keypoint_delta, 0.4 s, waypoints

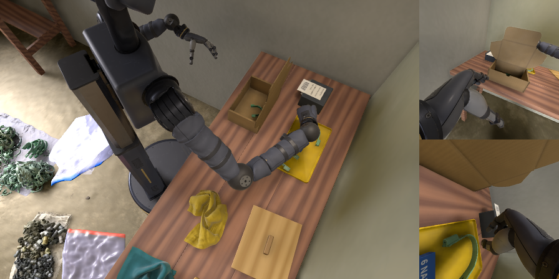R 403 1038 634, 49 83 26, -21 -18 96, 10, tips 15 29 125, 15 64 126, 7 43 74, -10 40 66, -21 39 60. L -56 967 928, 21 66 -72, -98 14 -15, 96, tips 15 12 123, 21 -106 124, 4 -106 125, -13 -107 122, -28 -105 102. Base. Camera 1915, -2 89 46, 100 3 0

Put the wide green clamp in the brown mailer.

R510557509501500496499499505t500500500i500499500m500500500r500500500l500500500 L500500500 B500500500
